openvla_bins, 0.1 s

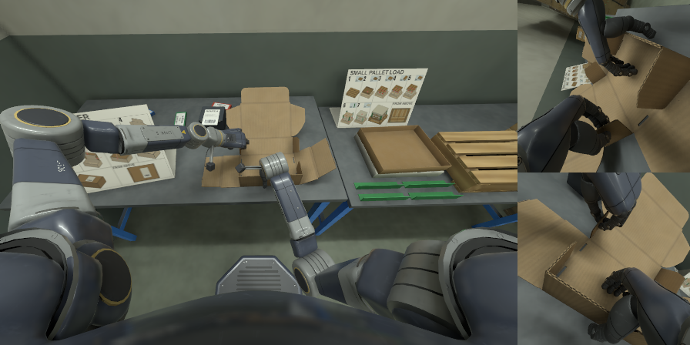R 23 23 731, -1 63 78, -5 -78 63, 64, tips 15 7 124, 21 88 125, 5 86 125, -12 87 121, -27 89 109. L -85 -115 755, 3 -1 100, -99 11 3, 0, tips 14 -42 123, 24 -54 125, 6 -56 124, -10 -43 56, -22 -42 51. Base. Head 0 57. Camera 648, 0 -54 -84

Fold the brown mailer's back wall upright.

128 128 128 128 128 128 187 128 128 128 128 128 128 128 128 128 128 128 128 128 128 128 128 132 126 142 126 128 0 128 128 128 128 128 128 128 128 128 128 128 128 128 128 128 128 128 128 128 128
